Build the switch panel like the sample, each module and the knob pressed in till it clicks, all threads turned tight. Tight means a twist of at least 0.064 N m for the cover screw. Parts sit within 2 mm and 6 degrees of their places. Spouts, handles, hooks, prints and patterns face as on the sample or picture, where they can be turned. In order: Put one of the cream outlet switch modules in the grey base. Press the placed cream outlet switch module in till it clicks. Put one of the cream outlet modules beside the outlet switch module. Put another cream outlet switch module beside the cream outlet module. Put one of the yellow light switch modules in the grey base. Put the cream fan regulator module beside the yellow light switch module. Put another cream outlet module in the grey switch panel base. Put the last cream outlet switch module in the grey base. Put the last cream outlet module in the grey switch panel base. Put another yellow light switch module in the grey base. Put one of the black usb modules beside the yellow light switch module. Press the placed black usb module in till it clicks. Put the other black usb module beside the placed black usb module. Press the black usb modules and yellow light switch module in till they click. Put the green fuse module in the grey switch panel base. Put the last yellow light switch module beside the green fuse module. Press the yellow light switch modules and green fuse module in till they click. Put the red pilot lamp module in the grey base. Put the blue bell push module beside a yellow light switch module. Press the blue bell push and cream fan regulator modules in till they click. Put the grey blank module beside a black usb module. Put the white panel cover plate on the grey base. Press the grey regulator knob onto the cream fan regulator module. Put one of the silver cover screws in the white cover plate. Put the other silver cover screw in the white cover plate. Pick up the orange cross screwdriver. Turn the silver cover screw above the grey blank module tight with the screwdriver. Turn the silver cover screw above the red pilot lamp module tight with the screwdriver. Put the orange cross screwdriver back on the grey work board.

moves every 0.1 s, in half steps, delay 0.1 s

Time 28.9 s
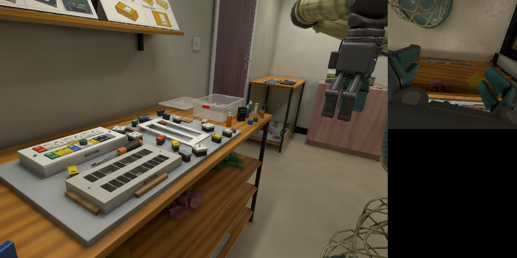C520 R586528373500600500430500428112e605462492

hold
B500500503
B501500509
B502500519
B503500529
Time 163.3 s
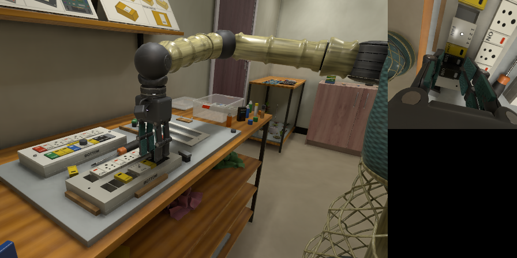C520 R477564391500600500415500553041e529495499

hold
R500504500498500499500
R500496500
hold
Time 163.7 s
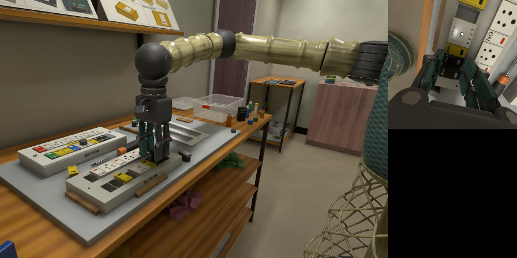C520 R477564391500600500415500553041e529494499

R500498500
R503508499
R501514498
R500514500
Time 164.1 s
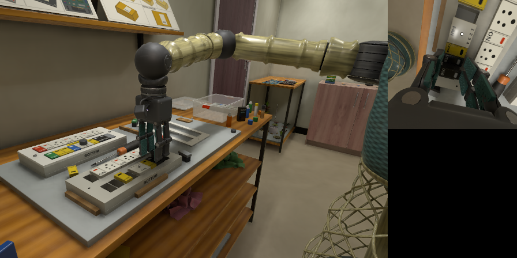C520 R477564391500600500415500553041e530494499

R500514500
hold
hold
R500508500
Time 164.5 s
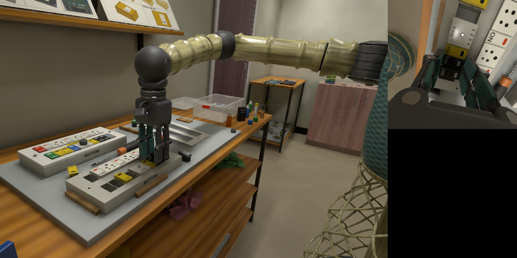C520 R477565391500600500415500553041e530495499

R500512500
R500510500
hold
R500500500
R500496500500500500510
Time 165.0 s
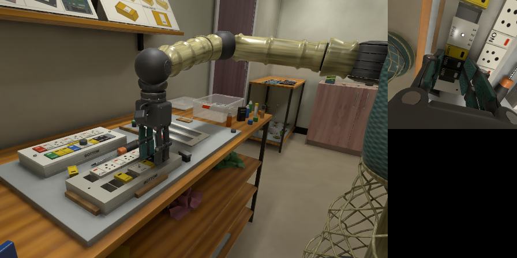C520 R477567391500600500415500553041e529496499

R500494500500500500507
hold
hold
R500498500
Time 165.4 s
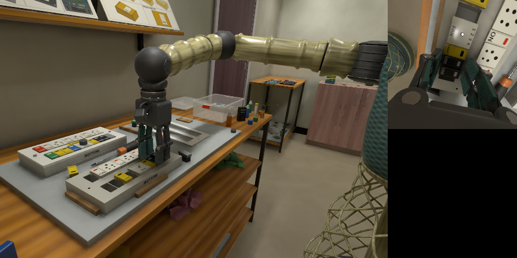C520 R477566391500600500415500553048e530495499

R500486500
R503474499
R504478499
R504492501
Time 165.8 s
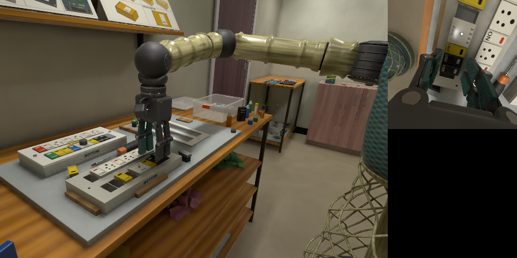C520 R477563391500600500415500553048e530494499

hold
hold
hold
hold
hold
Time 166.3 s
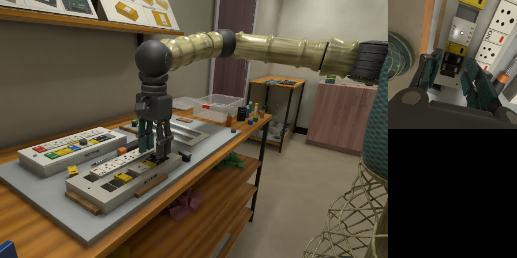C520 R477562392500600500415500553048e530493500

R500500500500500500466
hold
R503500499
hold
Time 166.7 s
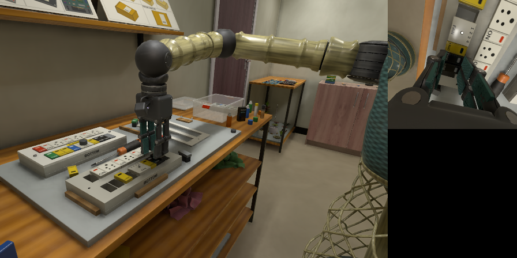C520 R477562392500600500415500553019e530493500

R501502498
R500510500
R500518500
R500522500e498518499
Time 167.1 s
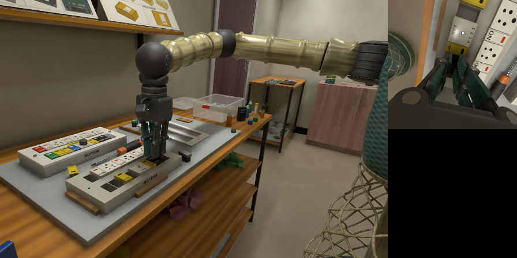C520 R477564392500600500415500553014e530494500

R501522498
R503526499
R502534501
R500528500
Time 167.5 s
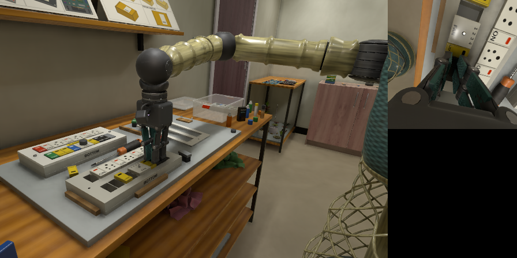C520 R478567391500600500415500553014e530496500

hold
hold
R500512500
R500496500
R500488500
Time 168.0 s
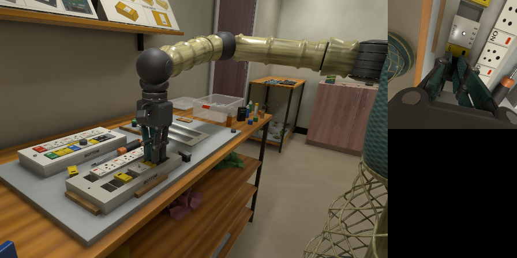C520 R478567391500600500415500553014e530496500

R499482502500500500517
R497486509500496500500
R493494521500494500500
R484500541500490500500
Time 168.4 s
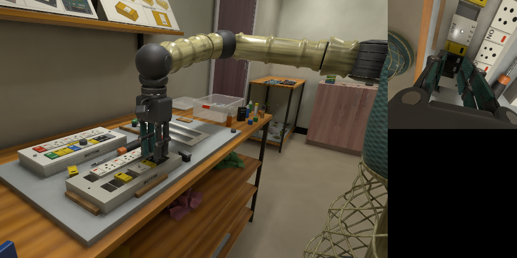C520 R477564393500600500414500552031e530495500

R477500562500486500500
R470500581500486500500e526508549
R464500593500486500500e529510552
R462500599500486500500e529506550
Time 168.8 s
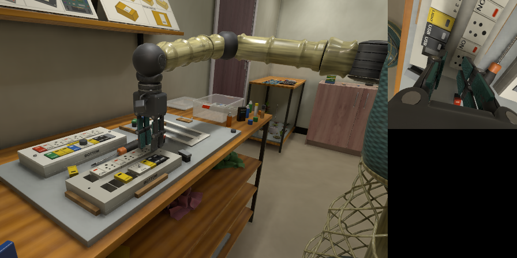C520 R471564408500600499410500543031e534495509

R462498599502486501500e530504548
R463500597502486501500
R462500599500484500500
R462500599500484500500
